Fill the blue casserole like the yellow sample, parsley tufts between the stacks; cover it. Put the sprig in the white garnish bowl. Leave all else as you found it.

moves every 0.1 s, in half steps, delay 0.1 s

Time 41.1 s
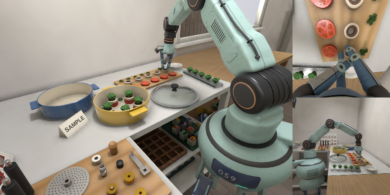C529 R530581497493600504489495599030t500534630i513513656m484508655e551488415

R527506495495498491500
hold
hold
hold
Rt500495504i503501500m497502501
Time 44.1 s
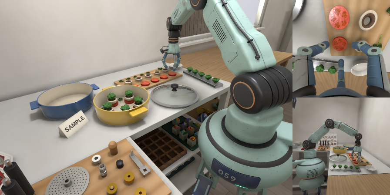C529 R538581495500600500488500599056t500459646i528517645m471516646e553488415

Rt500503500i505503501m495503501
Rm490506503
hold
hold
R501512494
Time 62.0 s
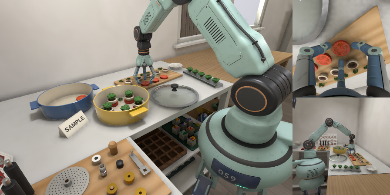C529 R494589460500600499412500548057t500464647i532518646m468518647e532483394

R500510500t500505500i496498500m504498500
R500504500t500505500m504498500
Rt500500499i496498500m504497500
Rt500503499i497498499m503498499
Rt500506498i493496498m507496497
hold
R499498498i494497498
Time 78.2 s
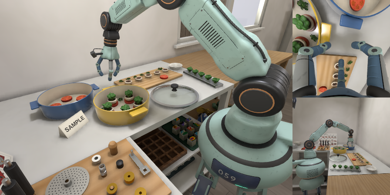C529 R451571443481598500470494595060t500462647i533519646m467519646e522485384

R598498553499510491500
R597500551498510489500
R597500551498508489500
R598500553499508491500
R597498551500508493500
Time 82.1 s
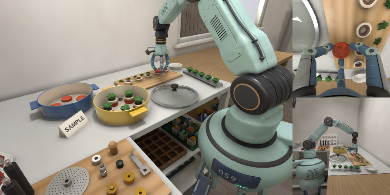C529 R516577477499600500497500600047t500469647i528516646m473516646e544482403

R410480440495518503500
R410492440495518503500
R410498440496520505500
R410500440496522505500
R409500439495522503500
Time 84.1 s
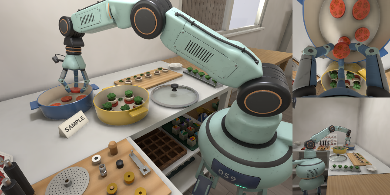C529 R415573409485598486567521571046t500470647i527516646m473516646e503504379

R439502462497510502500
R461504475
R481502488498502501500
R493502497
hold
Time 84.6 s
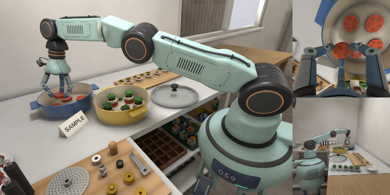C529 R403574401483597485571522566046t500470647i527516646m473516646e495522379

R501500502
hold
hold
hold
R501514494499500498500
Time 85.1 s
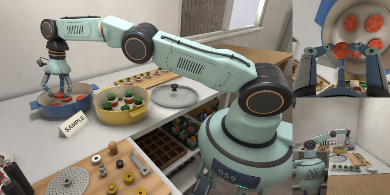C529 R403574401483597485571523566046t500470647i527516646m473516646e495522380

R503528489498498497500
R502546487
R501558490500498496500t500504498m507498498
R501554494
R499550498500500500500
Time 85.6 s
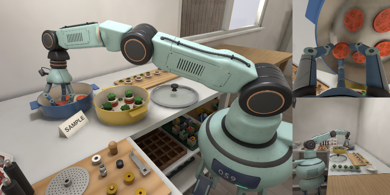C529 R404585398486598484571521567046t500471646i527516646m473516646e494523378

R500532500
R500520500t500502500i495498499m505498499
R500512500t500501500i498499500m502499500
R500506500t500499500i501501500m499500500
Rt500497500i503502500m497502500
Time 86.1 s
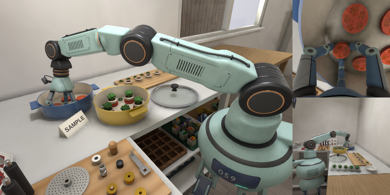C529 R404592398486598484571521567047t500470646i528516646m473516647e493523377

Rt500496500i504503500m496502500
Ri503502500m497502500
Ri503502500
R500498500
R501480502i502501500
R504456507501500502500t500499500i501500500
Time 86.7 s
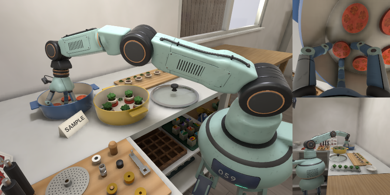C529 R404592398486598484571521567055t500466646i532518646m469518647e494523377

R519434523502502499500t500498500m499500500
R537424541502502496500t500499500i498499500m500499500
R556436557504500495500
R569458566506500494500
R574476572505502492500
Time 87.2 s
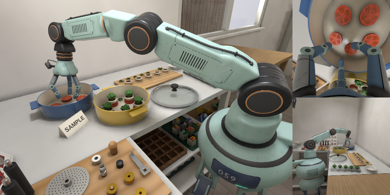C529 R411576407487598486572519567056t500464646i531518646m469518647e499513380

R578488577505502492500i500500501
R580496577506500494500
R579498576506500494500
R579498576507502493500
R579500576507502493500
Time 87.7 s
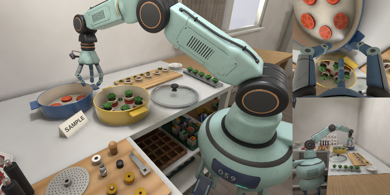C529 R433573428492599491573512567055t500464646i531518647m469518647e509500385

R580500573506502494500
R578502574506502494500
R579504576506500494500
R577508572506500494500
R574514572506502494500
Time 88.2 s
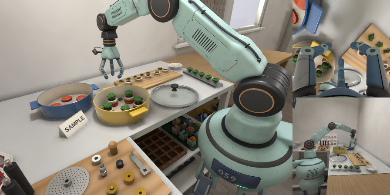C529 R454573449497600496575505566055t500464646i531518647m469518647e518494392

R569522566504502495500
R547528546502500496500
R526530524503500498500
R510520508
R501508502
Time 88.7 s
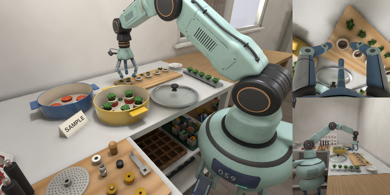C529 R470579463500600499575500566055t500464646i531518647m469518647e522494398

hold
hold
hold
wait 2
R500512500
R500524500
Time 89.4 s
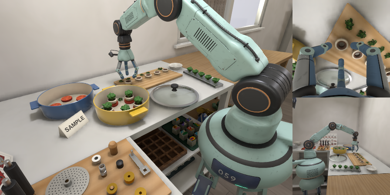C529 R470581464500600500575500566055t500464646i531518647m469518647e522494399

R500534500
R498536501t500505500i495497500m504498500
R500528500
R500518500i495497500m504498500
R500512500t500505500i495497500m504498500
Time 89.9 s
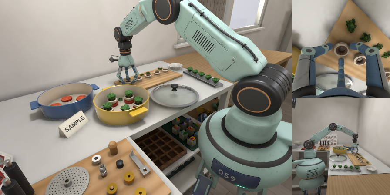C529 R470589464500600500575500566047t500469646i527516647m472516647e520497400

R500506500i495497500m504498500
Rt500504500i495497500m504498500
Rt500501500i497498499m502499500
Rt500504499i493496497m506496498
Rt500505498i492496496m507496497
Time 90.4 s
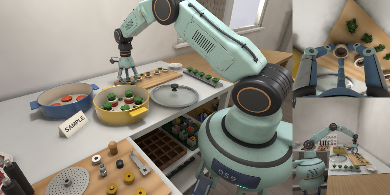C529 R470590464500600500575500566041t500472647i524513647m475515647e520497400

R500498500
R499480498
R492460495501498502500
R473440483504498502500i494496498
R452432468506500501500
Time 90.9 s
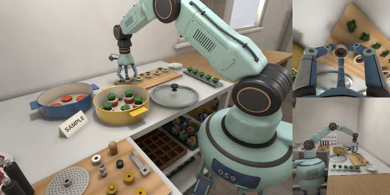C529 R468584463499600501575500566039t500472646i523513646m475514646e521496399

R434446454507500500500
R419464444508498502500
R412482441508498502500
R411492442509498504500
R412498441509498504500
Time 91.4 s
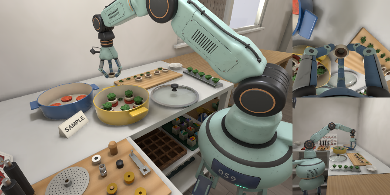C529 R448573449498600509574496567039t500472646i523513646m475514646e515495389

R409498439509498504500
R410500440509498504500
R413502443508498502500
R416502443507500503500
R424502448507500503500
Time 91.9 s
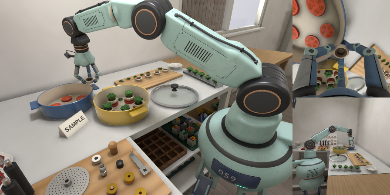C529 R423573433496598517573492568039t500472646i523513646m475514646e504505382

R444504462
R466504479501498502500
R483504492
hold
R500502500
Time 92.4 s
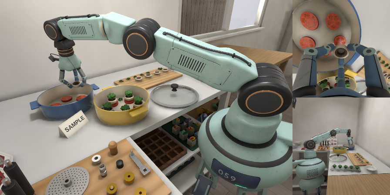C529 R412574425494598519573491568039t500472646i523513646m475514646e496519380

hold
hold
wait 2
R501518506501502497500
R502540511499502494500
R501556509499500494500
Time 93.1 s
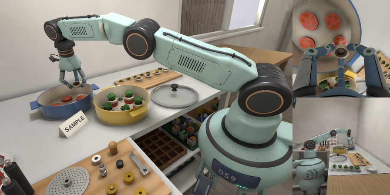C529 R412576426496598519573490567039t500472646i523513646m475514646e495523382

R501562506
R501548502
R500532500t500504499i495498499m504497499
R500518500t500501500i498499500m501499500
R500506500t500499500i501500500m499501500
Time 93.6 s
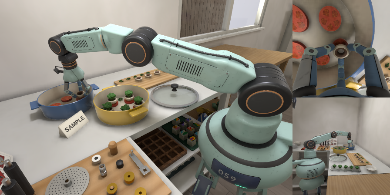C529 R413588427498598519573489567039t500472646i523513647m475514646e494525381

Rt500497500i503501500m497502500
Rt500496500i504502500m497502500
Rm497502500
Rt500498500i503502500m499501500
Rt500499500
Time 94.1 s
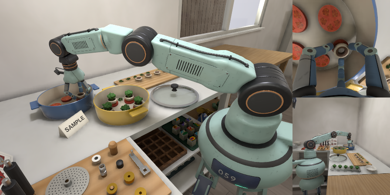C529 R413589427498598519573489567048t500468647i527515647m471516647e494525381

R499486498t500499500
R498466497502500503500
R507442503500498504500i501501500
R523420514498494501500t500499500m499500500
R547426530496490498500t500498500i502502500m498501500
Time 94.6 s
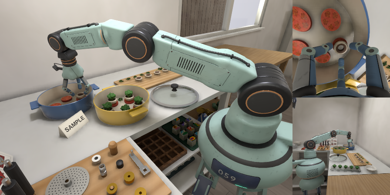C529 R413582427496598520573490568050t500467647i529516647m471516647e496520381

R570452546493486493500
R583476555492486491500
R588492559493484493500
R589498558494484494500
R590498560493484497500
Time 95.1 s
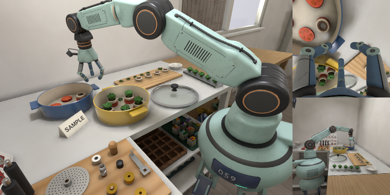C529 R432570439498599514563490577054t500465647i531518647m470517647e506503385

R589500561493482497500
R588500559493482497500
R590500560493484497500
R590502560493484497500
R588504559493484497500
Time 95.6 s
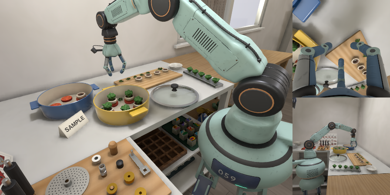C529 R456570456499600507549495587055t500465647i531518647m469517647e518493392

R588508559493484497500
R584518557494486499500
R576530552496488498500
R560536541496492498500
R535538523497494499500
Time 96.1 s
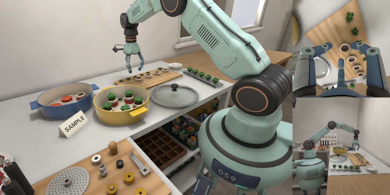C529 R480574472500600501536499593055t500465647i531518647m469517647e527491401

R513528511
R504512502
hold
R499502498
hold
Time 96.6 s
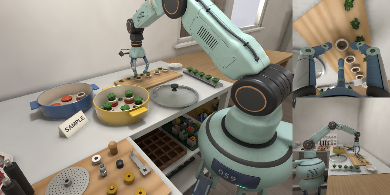C529 R484580475500600500534500594055t500465647i531518647m469517647e529493404

hold
hold
R499510503
R499524503
R498534501
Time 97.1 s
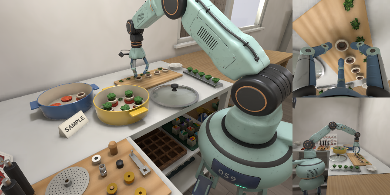C529 R484582475500600500534500594055t500465647i531518647m469517647e528493404

R500536500502498499500t500505500i495497500m505498500
R500528500
R500520500500500500500t500505500i495497500m505498500
R500512500t500505500i495497500m504497500
Rt500505500i495497500m504497500
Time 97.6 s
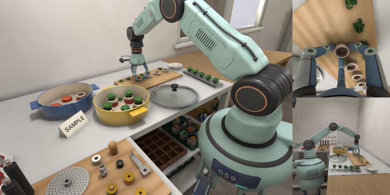C529 R484590475500600500533500594044t500470647i526515647m474515647e527496406

R500502500t500505500i498498500m504497500
Rt500503499i495497498m504498499
Rt500505498i492495496m507496497
hold
R500498500t500503499i495497498m505497498
R499480498500498500500
R494458494500496500500
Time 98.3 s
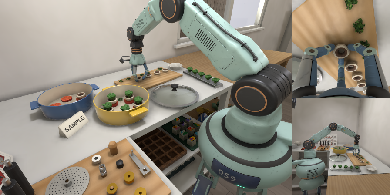C529 R484589475500600500533500594039t500472647i524514647m476514647e527496406

R475442478500492500500
R453434458500488500500
R436446441499486498500
R428466432499484498500
R424484429500482500500
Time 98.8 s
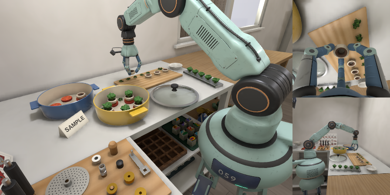C529 R473575465501600500523499597040t500472647i524514647m476514647e525492399

R420492427498480501500
R420496427498480501500
R421500429500480500500
R422500426500480500500
R419500425498480501500
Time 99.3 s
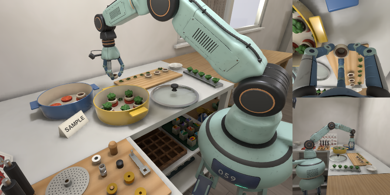C529 R451573444501600501504499600040t500472647i524514647m476514647e516493389

R420500427497480499500
R420502427497480499500
R419502425498482501500
R423502428501484502500
R427502430500486500500t500504498m505498498
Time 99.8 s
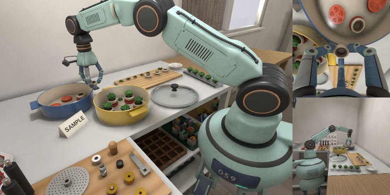C529 R429573423502600500486500599040t500472647i524514647m476514647e505503382

R434502437498488501500
R447504452498490501500
R468504470t500505498i494497498m506497498
R484504486m507496498
hold
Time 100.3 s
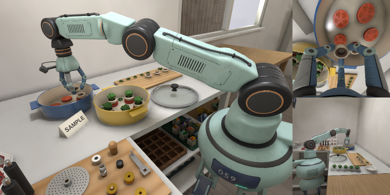C529 R416574410502600500478501598039t500473646i524514647m476514646e496519379

hold
R501500502i493496498
hold
R500500500500498500500
hold
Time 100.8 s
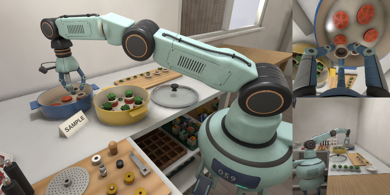C529 R416574410502600500477501597039t500473646i524514647m476514646e495520379

hold
R504518500501500502500
R509538499
R511552498501500502500
R506560499
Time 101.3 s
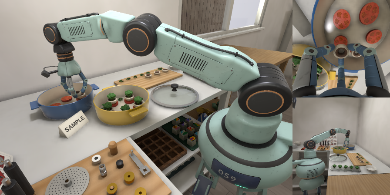C529 R417580410501600500477500597039t500473646i524514647m476514646e496516378

R502548499
R500532500t500504499i495497498m505497498
R500516500t500501500i498499500m502499500
R500506500t500499500i501501500m499501500
Rt500497500i503502500m497502500
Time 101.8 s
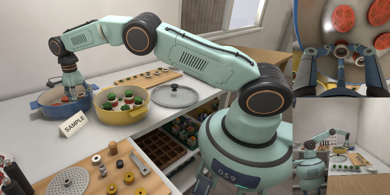C529 R417590410500600500477500597040t500472646i524514647m475514647e496515376

Rt500496500i504502500m496502500
hold
Ri503502500
R500496500t500499500m499501500
R498478501t500499500
